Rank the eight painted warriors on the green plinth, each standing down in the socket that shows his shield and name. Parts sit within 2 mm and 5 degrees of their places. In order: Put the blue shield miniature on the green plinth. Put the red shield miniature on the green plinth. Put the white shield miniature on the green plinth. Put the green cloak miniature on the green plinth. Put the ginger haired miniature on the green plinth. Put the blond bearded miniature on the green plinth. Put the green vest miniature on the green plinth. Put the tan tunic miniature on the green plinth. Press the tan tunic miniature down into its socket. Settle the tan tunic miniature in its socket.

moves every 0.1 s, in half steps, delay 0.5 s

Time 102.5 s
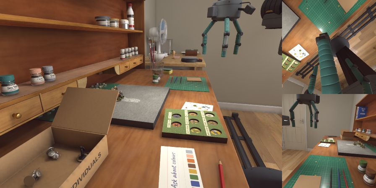C519 R579516430500600501528499596128e621401438

hold
R500504500
R500514500e500514500
R500528500e502530500
R500540500e500542500
R500550500e494544499
R500550500e494542499
R500544500e498540500
R500538500e500538500
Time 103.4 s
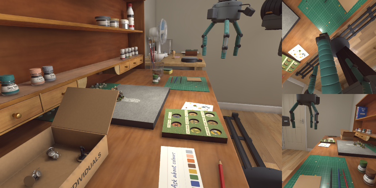C519 R579518429500600501528499596128e621402437

R500538500e500538500
R500538500e502538500
R500540500e502540500
R500540500e502542502
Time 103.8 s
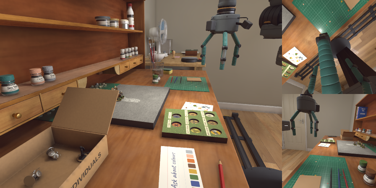C519 R579529430500600501528499596128e620411437

R500538500e502540500
R500538500e502540500
R500534498e506540501
R500524500e509534502
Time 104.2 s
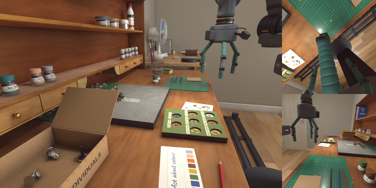C519 R579537430500600501528499596128e620420437

hold
hold
hold
hold
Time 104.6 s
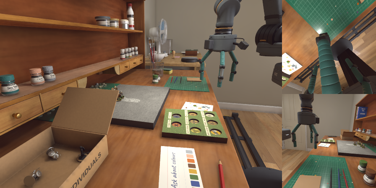C519 R579546429500600501528499596128e620429437

hold
B500503500
B500511500
B500522500
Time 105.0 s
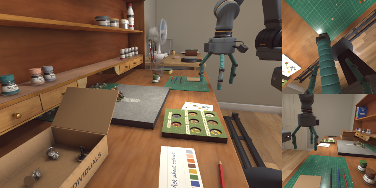C519 R579548430500600501528499596128e621433438

B500534500
B500544500
B500552500
B499559500
B499563500
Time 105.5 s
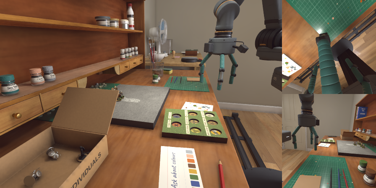C519 R579548427500600500528500596128e620433433

B500563500
B500562500
B500560500
B500556500
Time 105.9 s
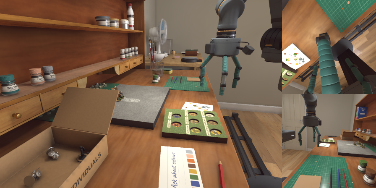C519 R574548410500600500528500596128e615433418

B500549500
B499540500
B499530500
B501518500
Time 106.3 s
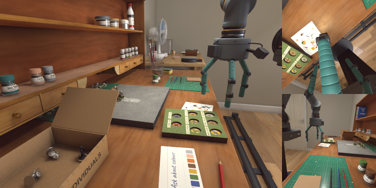C519 R566548383500600501528499596128e607433391

B501507500
hold
hold
hold
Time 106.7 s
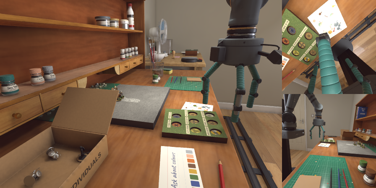C519 R559548362500600501528499596128e601433370

hold
hold
hold
R500490500
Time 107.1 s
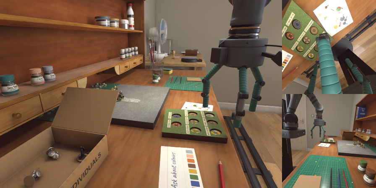C519 R558548357500600501528499596128e600433365

R500478500
R500462500
R500454498
R502460498
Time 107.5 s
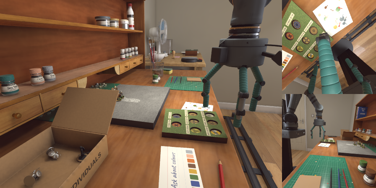C519 R558548357500600501528499596128e600433365

R502470500
R500486500
hold
hold
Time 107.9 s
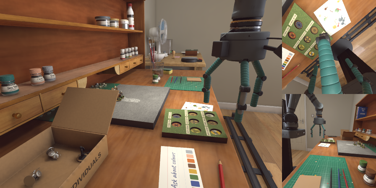C519 R558543357499600501528499596128e603432366

R500500500
R498500500500500500477
R487500506500498500500
R473498517500494502500
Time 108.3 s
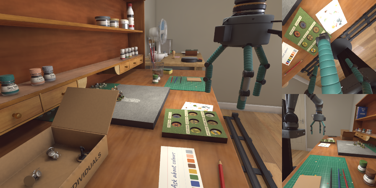C519 R558536357499600501528499596128e607431367

R451498529503490504500
R430496541505484507500
R417496548506478509500
R412496553508476511500
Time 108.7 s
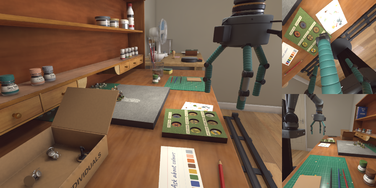C519 R558536357500600501528499596127e607431367

R411496555508474513500
R408496554508472513500
R410496553510470512500
R408494554511470514500
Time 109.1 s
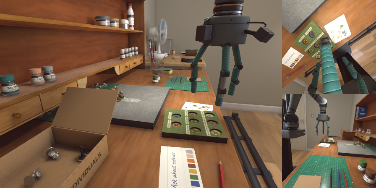C519 R545536365496600503518498598105e600433367

R408494554509470515500
R408494554509470515500
R408494554509472515500
R408494552508474513500
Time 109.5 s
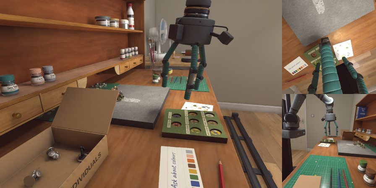C519 R526535376488599506498493600105e589436369

R415496548508478511500
R421496545506482511500
R441496533506488509500
R463496521503494506500
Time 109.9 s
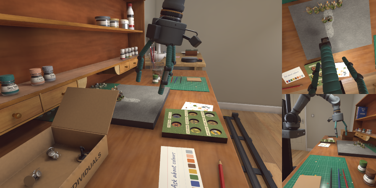C519 R506534388478597509476486596105e578441373

R481496508
hold
hold
R500500498500498502500
